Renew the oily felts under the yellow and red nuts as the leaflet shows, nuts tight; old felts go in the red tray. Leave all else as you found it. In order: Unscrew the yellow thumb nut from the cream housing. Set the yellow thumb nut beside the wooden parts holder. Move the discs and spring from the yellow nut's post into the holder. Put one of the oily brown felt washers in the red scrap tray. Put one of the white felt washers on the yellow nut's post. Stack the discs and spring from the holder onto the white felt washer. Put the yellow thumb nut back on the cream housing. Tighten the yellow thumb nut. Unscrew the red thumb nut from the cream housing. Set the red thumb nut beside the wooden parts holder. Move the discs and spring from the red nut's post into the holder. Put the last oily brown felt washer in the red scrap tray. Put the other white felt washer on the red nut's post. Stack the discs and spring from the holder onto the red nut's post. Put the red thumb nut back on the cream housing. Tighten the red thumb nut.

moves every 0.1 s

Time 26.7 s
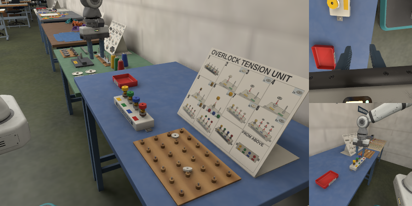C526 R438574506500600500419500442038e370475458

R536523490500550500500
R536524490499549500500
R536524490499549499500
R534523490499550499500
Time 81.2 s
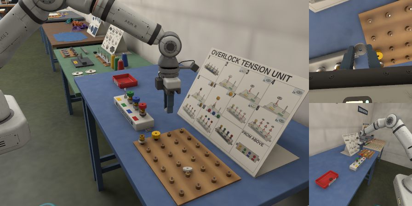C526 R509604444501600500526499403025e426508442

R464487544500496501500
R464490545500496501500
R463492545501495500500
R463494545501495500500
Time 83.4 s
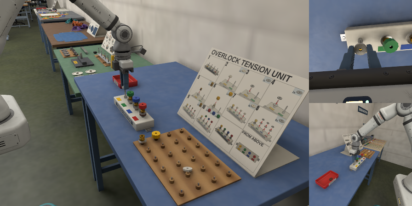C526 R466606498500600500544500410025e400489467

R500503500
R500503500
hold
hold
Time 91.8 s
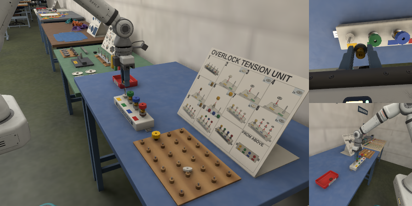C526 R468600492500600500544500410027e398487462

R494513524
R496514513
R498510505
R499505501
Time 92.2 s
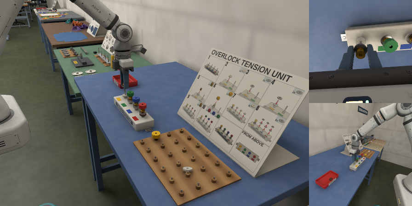C526 R467605498500600500544500410027e400489466

R500502500
hold
hold
hold
R499501499
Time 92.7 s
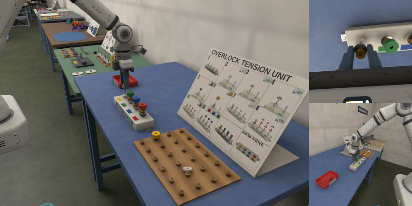C526 R467605498500600500544500410027e400490467

R499502499
R500503500
R500503500
R500503500
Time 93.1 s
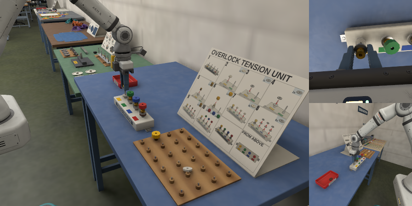C526 R466607498500600500544500410027e400490467

R500503500
hold
hold
hold
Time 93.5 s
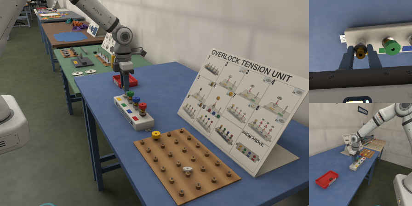C526 R466607498500600500544500410027e401490467

R500505499
R500510499
R500514500
R499514500
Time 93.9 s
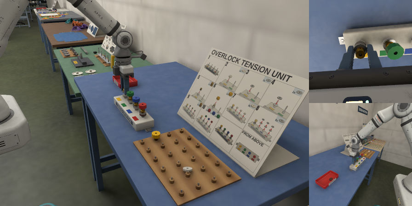C526 R466612498500600500544500410027e403492468

R499511500
R500506500
hold
hold
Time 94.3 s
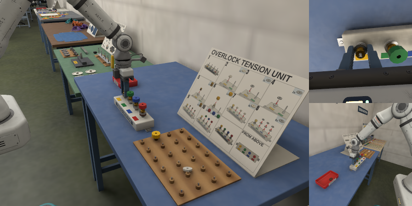C526 R466614498500600500544500410027e404493469

R500501500500500500515
R500501500500500500511
hold
hold
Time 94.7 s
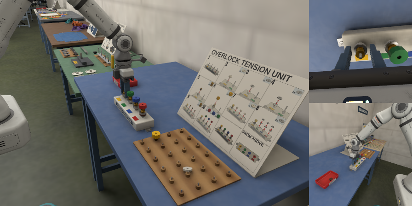C526 R466615498500600500544500410038e404493469

R500499500
R500493500
R500486500
R500477500
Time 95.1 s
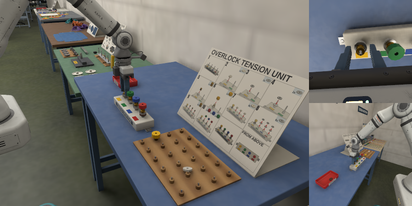C526 R466611498500600500544500410038e403492468

R500472499
R504472491
R509476480
R515482468
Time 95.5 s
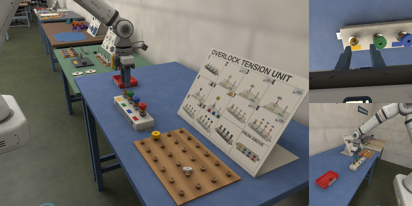C526 R469599492500600500544500410038e398488464

R520487458
R522493453
R522497452
R522499453
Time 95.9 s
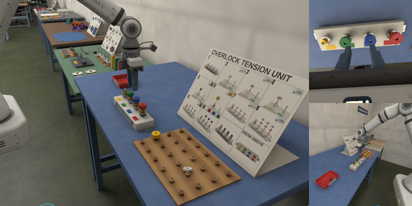C526 R479596472500600500544501410038e401488455

R522501453
R522504453
R522507453
R522510453
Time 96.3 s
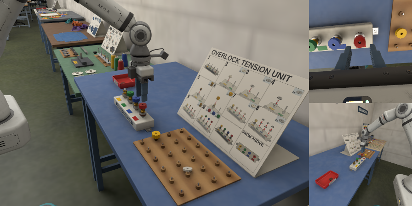C526 R488599451500600500544500410038e408491447

R522512453
R521515455
R520519458
R517524465
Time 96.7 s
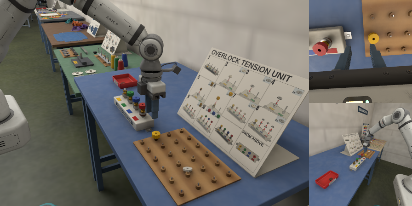C526 R496605434499600500544500410038e417499438

R512527473
R507524484
R503519493
R501512497
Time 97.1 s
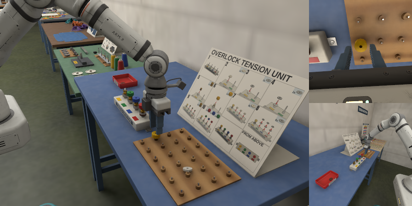C526 R500616426499600500544500410038e423506434

R500506499
R500502500
R500501501
hold
hold
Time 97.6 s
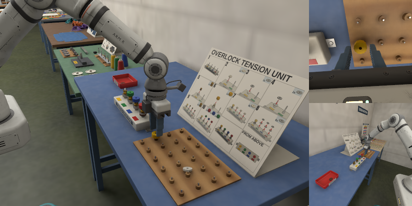C526 R500617426500600500544500410038e424506434

R499505500
R499510500
R500512500
R500510500
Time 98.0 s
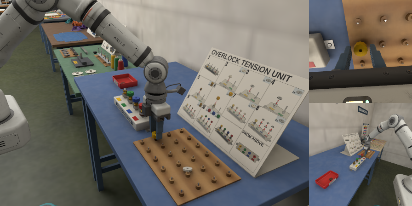C526 R500621426500600500544500410038e425508434

R500506500
R500503500
hold
hold
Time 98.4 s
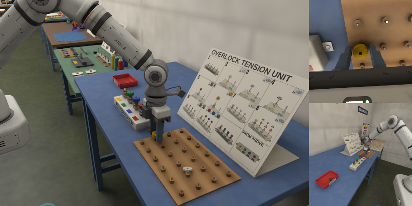C526 R500622426500600500544500410038e426509434

R499500500500500500462
hold
hold
hold
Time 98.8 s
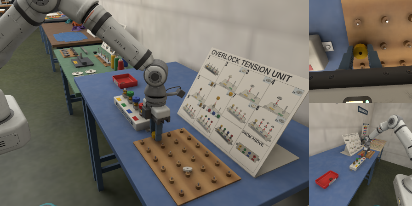C526 R500622426500600500544500410027e426509434

hold
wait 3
R500496500
R500492500
R500487500
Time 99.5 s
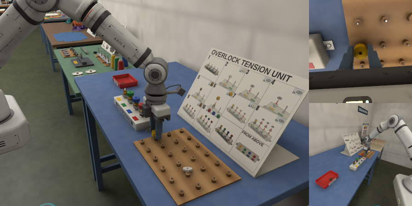C526 R500620426500600500544500410027e425508434

R500481500500498500500
R499473503500488500500
R496468509500477500500
R490465521500466500500
